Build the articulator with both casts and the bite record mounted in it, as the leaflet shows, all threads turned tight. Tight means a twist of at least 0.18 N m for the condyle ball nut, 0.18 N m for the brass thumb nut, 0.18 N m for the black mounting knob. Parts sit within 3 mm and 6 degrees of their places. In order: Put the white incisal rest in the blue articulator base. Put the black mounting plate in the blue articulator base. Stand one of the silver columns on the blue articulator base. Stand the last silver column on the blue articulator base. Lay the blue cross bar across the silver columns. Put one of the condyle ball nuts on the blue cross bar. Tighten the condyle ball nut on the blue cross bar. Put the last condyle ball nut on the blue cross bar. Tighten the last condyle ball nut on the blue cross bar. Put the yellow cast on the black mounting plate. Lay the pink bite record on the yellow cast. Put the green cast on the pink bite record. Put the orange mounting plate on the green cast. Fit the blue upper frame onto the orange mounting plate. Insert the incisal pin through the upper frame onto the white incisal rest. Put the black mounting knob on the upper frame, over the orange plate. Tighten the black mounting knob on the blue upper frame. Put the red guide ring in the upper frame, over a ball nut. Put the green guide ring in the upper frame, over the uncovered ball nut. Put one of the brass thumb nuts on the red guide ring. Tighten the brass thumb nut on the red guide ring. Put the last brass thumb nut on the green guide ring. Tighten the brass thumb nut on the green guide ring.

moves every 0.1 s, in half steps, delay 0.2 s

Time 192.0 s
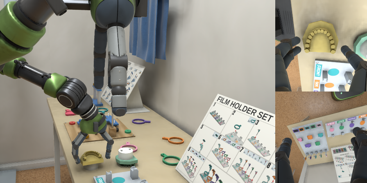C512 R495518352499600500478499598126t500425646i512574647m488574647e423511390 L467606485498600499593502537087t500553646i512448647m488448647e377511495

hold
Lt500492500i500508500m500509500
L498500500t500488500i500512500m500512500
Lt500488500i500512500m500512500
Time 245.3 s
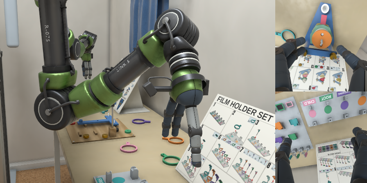C512 R528554394499600500477500597126t500425646i512574647m488574647e456547431 L423572696500600499458500591067t500543645i512459647m488459647e421524595

L501496494t500496500i500504500m500504500
L508490478500498500500t500488500i500512500m500512500
L515484456t500488500m500512500
L527478427500496500500t500497500i500502500m500502500
L534474403500494500500t500498500i500503500m500502500
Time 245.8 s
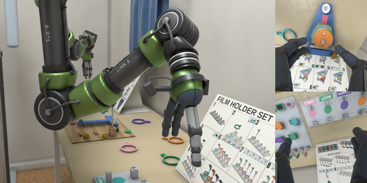C512 R528554394499600500477500597126t500425646i512574647m488574647e456547431 L424571695500600499458500591054t500536645i512465647m488465647e421525594

L541476387498494500500t500498500m500502500
L544478380498494498500t500494499i500506499m500506499
L545484378498494498500t500499500i500502500m500501500
L545490376t500496499i500504499m500503499
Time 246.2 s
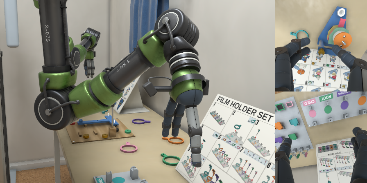C512 R528554394499600500477500597126t500425646i512574647m488574647e456547431 L431567678500600500455500589045t500532645i512469647m488469647e422533583

L545500376496496499500t500501500i500499500m500500501
L545506376
L545516378t500502501i500499500
L544526380t500501501
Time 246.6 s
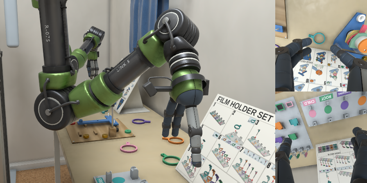C512 R528554394499600500477500597126t500425646i512574647m488574647e456547431 L439565656500600499452501588040t500529645i512472646m488471646e423541567

L544538382498502498500
L541546385498504498500
L540556389498506498500
L538562394498506498500
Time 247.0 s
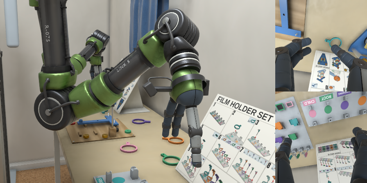C512 R528554394499600500477500597126t500425646i512574647m488574647e456547431 L448571635501600499452502588042t500531646i512471646m488471647e421545550

L539566395498508498500
L537568398498510498500
L536566400498512498500
L534564409498512498500
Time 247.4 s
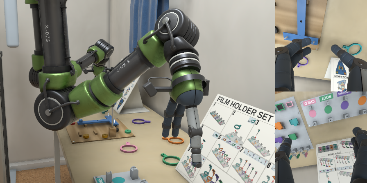C512 R528554393499600500477499597126t500425646i512574647m488574647e456547431 L455582615501600498456502590042t500531646i512471646m488471647e414547535

L524558431498510498500
L514548458
L504530483
L501514494
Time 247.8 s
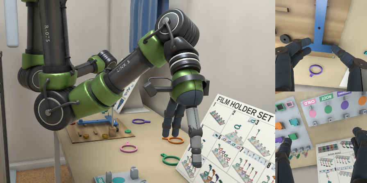C512 R528554393499600500477499597126t500425646i512574647m488574647e456547431 L461593601501600497463503593042t500531646i512471646m488471647e406547527

hold
hold
hold
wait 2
L497500503
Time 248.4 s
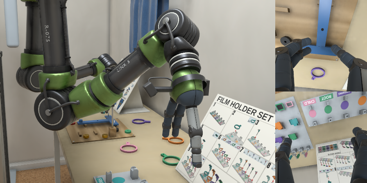C512 R528554393499600500477499597126t500425646i512574647m488574647e456547431 L461596599501600496463504593042t500531646i512471646m488471647e405546526

hold
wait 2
L498518498
L499538496502502500500
L499556496
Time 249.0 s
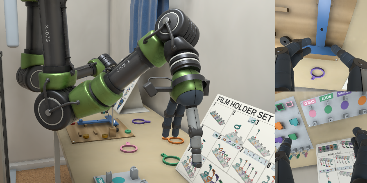C512 R528554393499600500477499597126t500425646i512574647m488574647e456547431 L461596600501600496463504593042t500531646i512471646m488471647e405546526

L498560498
L498552500
L498538500
L498522500
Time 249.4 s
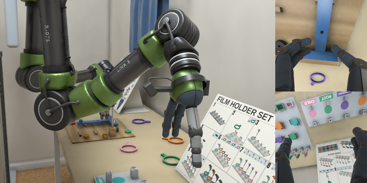C512 R528554393499600500477499597126t500425646i512574647m488574647e456547431 L461604599501600497464503593042t500531646i512471646m488471647e404546526

hold
hold
hold
L500498498t500496500i500504500m500505499
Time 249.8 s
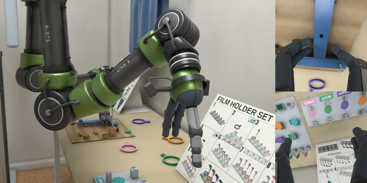C512 R528554393499600500477499597126t500425646i512574647m488574647e456547431 L461610599501600497464503593042t500531646i512471646m488471647e404546526

Lt500488500i500511500m500513499
Lt500488500i500511501m500513500
Lt500488500i500512500m500511500
Lt500497498i500501499m500502499
Lt500487493i500508495m500509495
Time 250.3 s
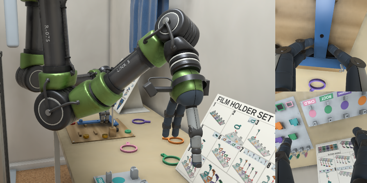C512 R528554393499600500477499597126t500425646i512574647m488574647e456547431 L461610599501600497464503593029t500523646i512477647m488478647e404546526

Lt500478488i500516492m500517492
Lt500477489i500518493m500519492
L498496500t500477490i500519493m500520492
L498484500m500521492
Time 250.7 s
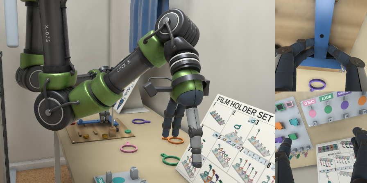C512 R528554393499600500477499597126t500425646i512574647m488574647e456547431 L461610599501600497464503593022t500519644i512480646m488480646e404546526

L497474505
L493468524500498500500
L488466550500496500500
L484466579500494500500
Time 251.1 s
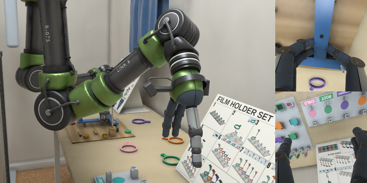C512 R528554393499600500477499597126t500425646i512574647m488574647e456547431 L461608599501600497464503593022t500519644i512480646m488480646e404546526

L480470598500494500500
L477472611
L475476614500496500500
L474486616
